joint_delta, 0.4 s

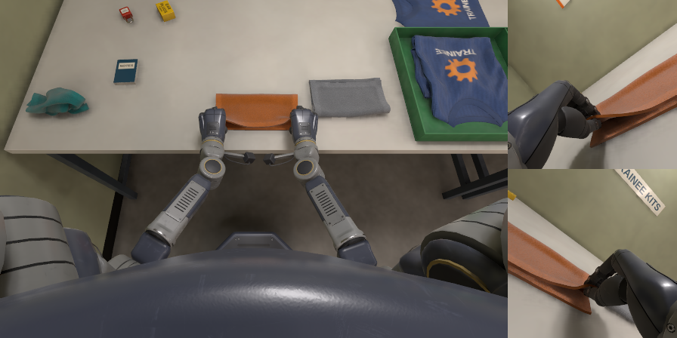R joints -22 -6 4 75 67 19 -61, 527 -128 34, 65 0 -76, 76 0 65, 0, tips 15 40 125, 21 52 126, 4 51 125, -13 47 121, -28 49 109. L joints -59 -5 32 74 81 28 -70, 528 102 35, 64 2 -76, -76 -2 -64, 0, tips 15 -38 125, 20 -52 126, 2 -48 126, -13 -47 122, -28 -49 110. Torso joints 684. Base. Head 0 69. Camera 88 0 719, 36 0 -93, 0 -100 0

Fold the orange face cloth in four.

R497498501497490504512501t504530486i499481492m500493496r500500500l500500500 L498496496498498506508500t504468485i499518492m502509495r500499500l500500500
